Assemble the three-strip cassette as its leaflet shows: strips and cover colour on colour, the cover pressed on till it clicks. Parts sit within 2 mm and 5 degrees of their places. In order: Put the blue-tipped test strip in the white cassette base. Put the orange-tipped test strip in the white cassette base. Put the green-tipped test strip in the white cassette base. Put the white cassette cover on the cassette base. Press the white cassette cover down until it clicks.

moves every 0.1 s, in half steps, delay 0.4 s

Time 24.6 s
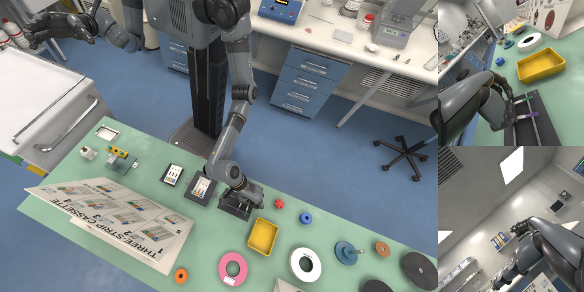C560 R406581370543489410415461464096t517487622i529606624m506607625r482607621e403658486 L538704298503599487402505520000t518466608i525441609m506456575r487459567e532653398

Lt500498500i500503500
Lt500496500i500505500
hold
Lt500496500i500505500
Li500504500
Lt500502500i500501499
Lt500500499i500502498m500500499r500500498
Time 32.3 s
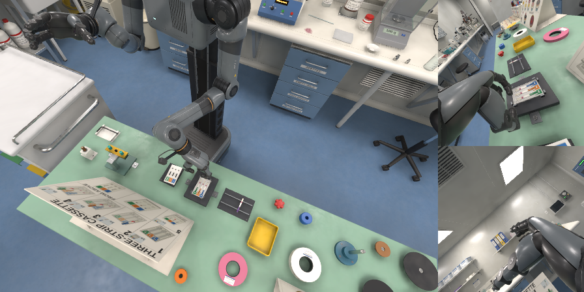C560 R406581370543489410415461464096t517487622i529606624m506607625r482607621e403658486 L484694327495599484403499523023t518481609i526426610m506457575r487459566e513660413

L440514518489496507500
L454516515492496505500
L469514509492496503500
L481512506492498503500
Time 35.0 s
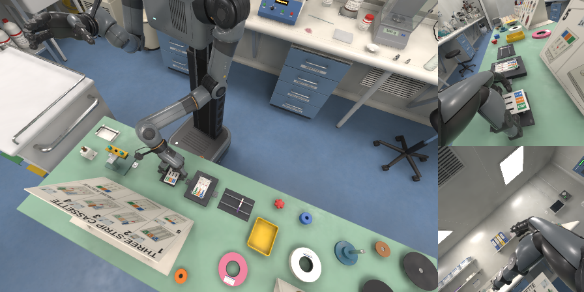C560 R406581370543489410415461464096t517487622i529606624m506607625r482607621e403658486 L460704327488594467402494519030t517486609i527422610m506457575r487459566e502659413

Lt500498499i500502499m500500498r500500498
Lm500500497r500500497
Lt500497499i500503499
Lm500500497r500500497
hold
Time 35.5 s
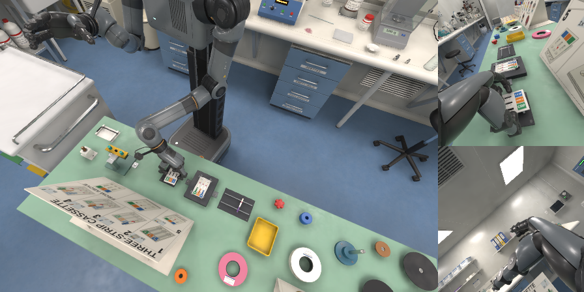C560 R406581370543489410415461464096t517487622i529606624m506607625r482607621e403658486 L460703327488594467402495519026t517483608i527425609m506457575r487459566e502659413

Lm500500498
L500500500
L502494501
L507486498
L522478493500502500500
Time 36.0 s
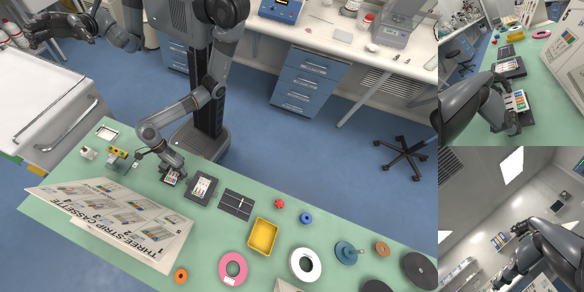C560 R406581370543489410415461464096t517487622i529606624m506607625r482607621e403658486 L460704327488594467402495519026t517482608i527425609m506456570r487459562e502659413

L538474489500504500500
L560476484500504500500
L577480478500506500500e563502496
L589486474498506499500e590498483
L588494476498506499500e588494488
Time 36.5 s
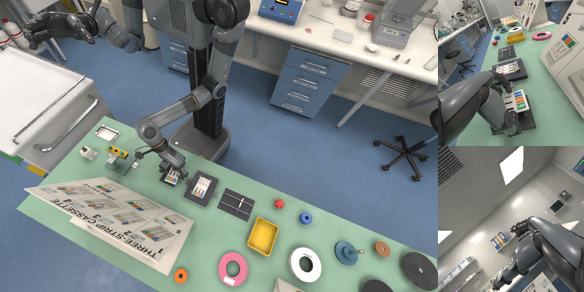C560 R406581370543489410415461464096t517487622i529606624m506607625r482607621e403658486 L463700326488594468402495520025t517482608i527425609m506456570r487459562e505659414

L578500480498506499500
L560504484498506499500
L538506489
L524508494501502498500
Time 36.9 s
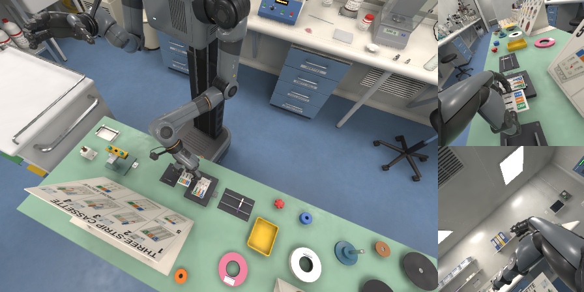C560 R406581370543489410415461464096t517487622i529606624m506607625r482607621e403658486 L480696322487594468403495524025t517482608i527425609m506456570r487459562e521659412

L510506497
hold
L500500500
hold
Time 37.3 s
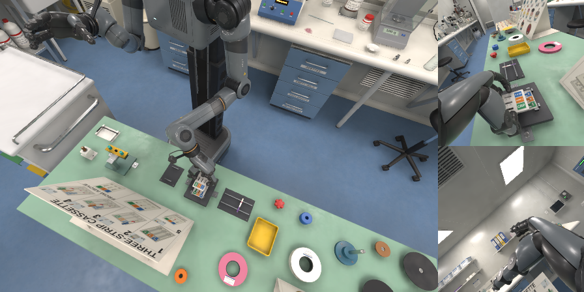C560 R406581371543489410415461464096t517487622i529606624m506607625r482607621e403658486 L491697319486593467404495528025t517482608i527425609m506456570r487459562e527658414

hold
L497500497
L495500492
L492500486
L493502485
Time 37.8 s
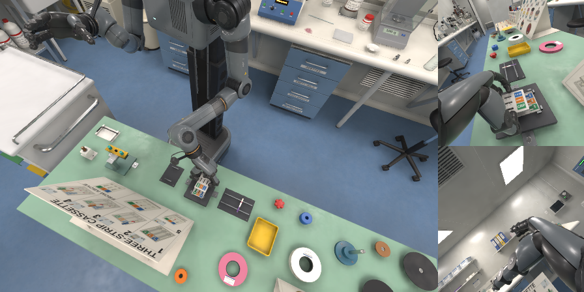C560 R406581370543489410415461464096t517487622i529606624m506607625r482607621e403658486 L492698318486594468404496528025t517482608i527425609m506456570r487459562e527658414

L491508484
L492512486
L495514492
L497510497
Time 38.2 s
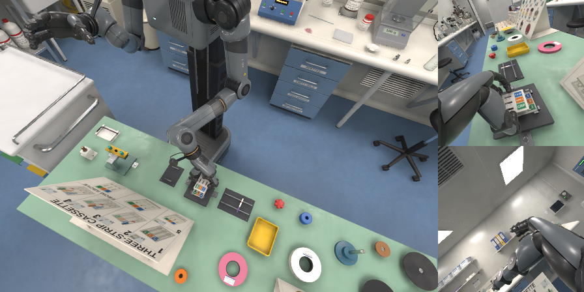C560 R406581370543489410415461464096t517487622i529606624m506607625r482607621e403658486 L491698316487594468404496528025t517482608i527425609m506456570r487459562e526658412

L498508499500498500500
L500504500
L500502500
hold
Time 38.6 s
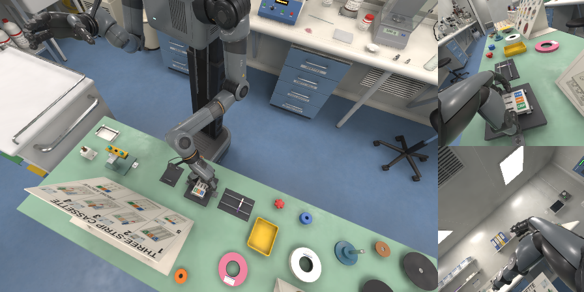C560 R406581370543489410415461464096t517487622i529606624m506607625r482607621e403658486 L490701314487594468404496528025t517482608i527425609m506456570r487459562e524658410

hold
Lt501498500i500502500
Lt500499500i500501500
Lt500501500i500499500
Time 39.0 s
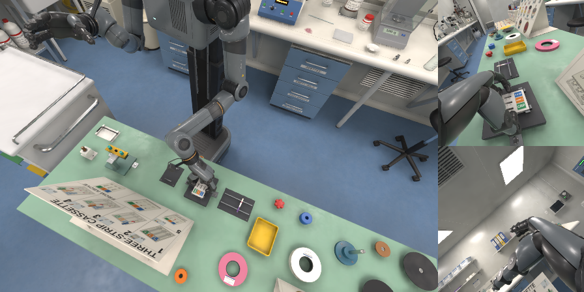C560 R406581370543489410415461464096t517487622i529606624m506607625r482607621e403658486 L489702314487594468404496527025t517482608i527425609m506456570r487459562e524658410

Lt500502500i500498500
Lt500503500i500497500
Lt500503501i500497501
Lm500500501r500500501
Lm500500503r500500503
Lm500500504r500500504
L500494500m500500504
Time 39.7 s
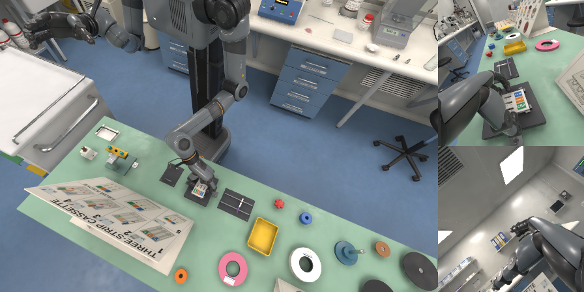C560 R406581370543489410415461464096t517487622i529606624m506607625r482607621e403658486 L489702314487594468404496527030t517485608i527422610m506456570r487459562e524658410

L500490500t500497499i500503499r500500503
L502490501t500492499i499508499
L502492501t500488499i499512499
Lt501494499i500505498m500500499r500500499
Lt500502500i500501500m500500501r500501500
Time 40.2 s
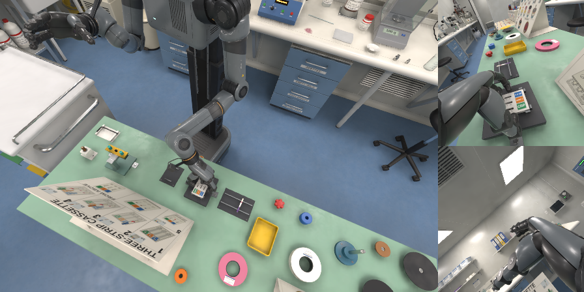C560 R406581370543489410415461464096t517487622i529606624m506607625r482607621e403658486 L489701314487594468404496527031t517486608i527421610m506457574r487459566e524658410

L500502500t500501500i500502500
L500504500
L499504502t500497500
L499506502i500502500r500499500
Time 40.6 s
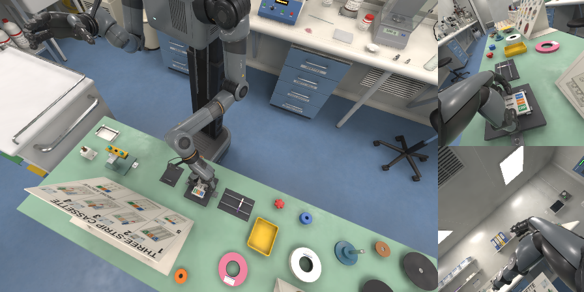C560 R406581370543489410415461464096t517487622i529606624m506607625r482607621e403658486 L490700314487594468404496527016t517476607i526431608m506457574r487459567e524658410

L500508500t501490497i499509496m500500497r500499498
L500510500t500499500i500500501m500499500r500499500
L500514500t500498500i500502500m500500499r500500499
L502516501t499502502i500495502m500500501r500500501
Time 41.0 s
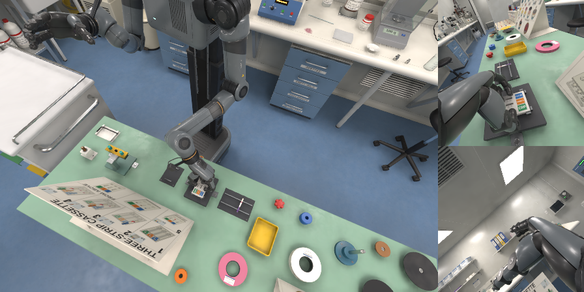C560 R406581370543489410415461464096t517487622i529606624m506607625r482607621e403658486 L490700314487594468404496527016t517477608i526433608m506457575r487460567e524658410

L502520501t499503502i500495502e507498498
L502524501t499503503i501494503
Lt498504503
L503522499t498505504i500493504
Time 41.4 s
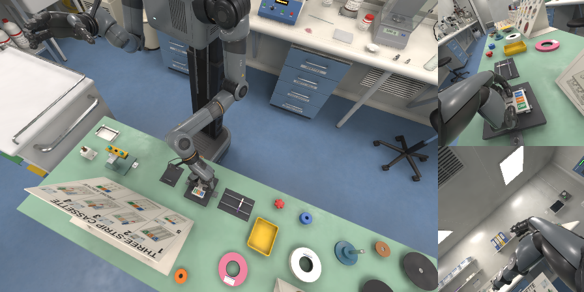C560 R406581371543489410415461464096t517487622i529606624m506607625r482607621e403658486 L489701314487594467404496527009t518472606i525438607m506456574r487459566e524658410

hold
Lt498506504i501493503
L503522499t498507504i501492503
L504510500
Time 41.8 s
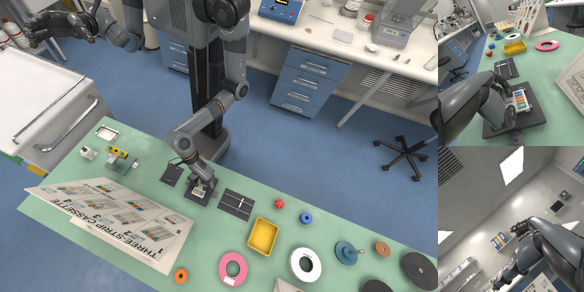C560 R406581371543489410415461464096t517487622i529606624m506607625r482607621e403658486 L489702314486593467404496527009t518471606i526436607m506456575r487459567e524658409

L505496498t497508505i500493504
L511472500t498505502i500497502
L519446501t499501501i500501501
L537426503499500502500t500504506i500497507
L555418508502500507500t500520514i502479515e537494510
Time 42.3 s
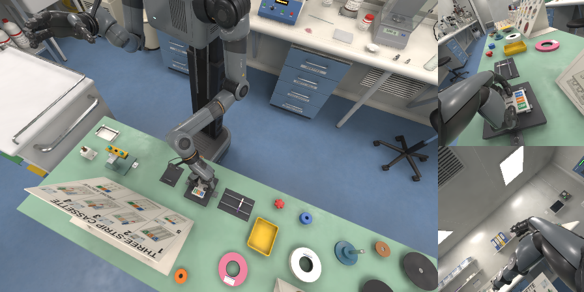C560 R406581371543489410415461464096t517487622i529606624m506607625r482607621e403658486 L490701314486594468404496527013t518473608i526432609m506456575r487459567e525658410

L569422509502500511500t501531513i503467512
L578428508503500514500t501530505i502475505
L580434509505500515500i501486498
L577438510505500515500
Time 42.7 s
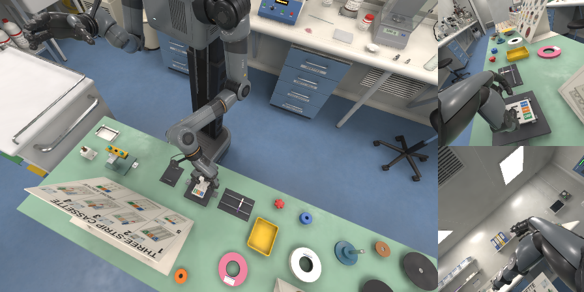C560 R406581370543489410415461464096t517487622i529606624m506607625r482607621e403658486 L496689315485594468404494527021t516479613i526427616m506456575r487459567e529657411

L569444509505500515500
L555456506504500512500e520492503
L537468503503500510500
L523478502502500505500
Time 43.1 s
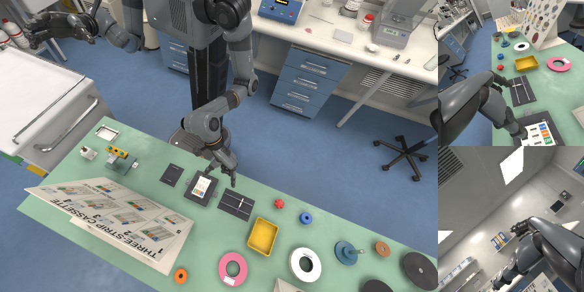C560 R406581370543489410415461464096t517487622i529606624m506607625r482607621e403658486 L512674317475592471405483527069t517511622i529396624m506456575r487459567e537656416

L510490502
L503496499500500500500
L500500500
hold
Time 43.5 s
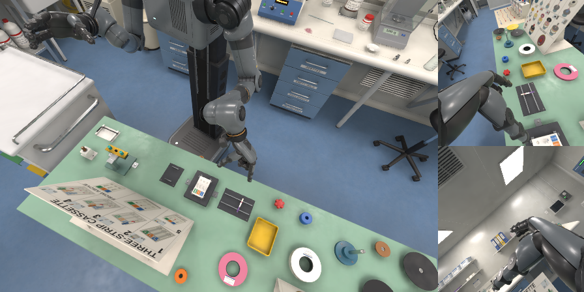C560 R406581370543489410415461464096t517487622i529606624m506607625r482607621e403658486 L522665319467590473407474527070t517513622i529396624m506456575r487459567e540655416

hold
hold
hold
hold
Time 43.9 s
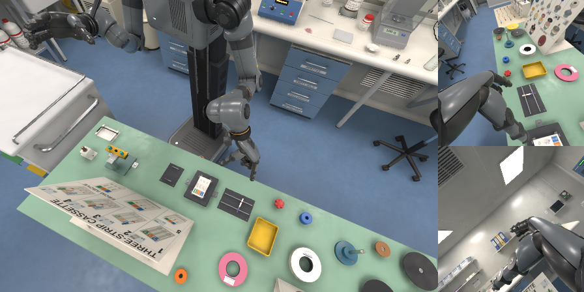C560 R406581370543489410415461464096t517487622i529606624m506607625r482607621e403658486 L523664319467590473407474527070t517513622i529396624m506456575r487459567e540655416

hold
hold
hold
hold
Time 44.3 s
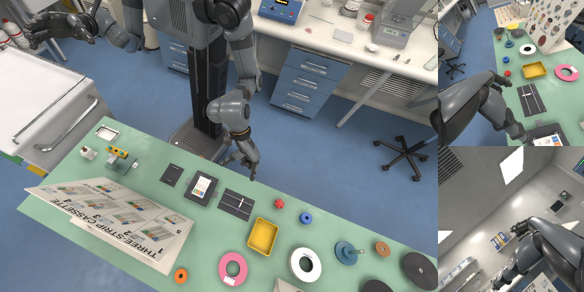C560 R406581370543489410415461464096t517487622i529606624m506607625r482607621e403658486 L523664319467590473407474527070t517513622i529396624m506456575r487459567e540655416

hold
hold
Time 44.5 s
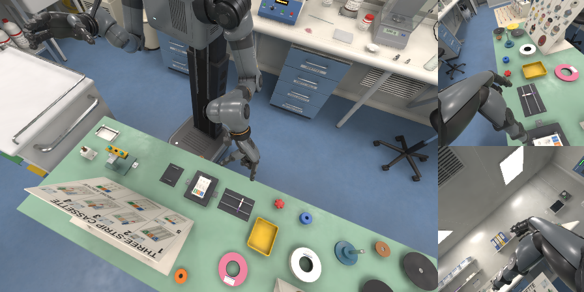C560 R406581370543489410415461464096t517487622i529606624m506607625r482607621e403658486 L523664319467590473407474527070t517513622i529396624m506456575r487459567e540655416

hold
hold
hold
hold
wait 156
done
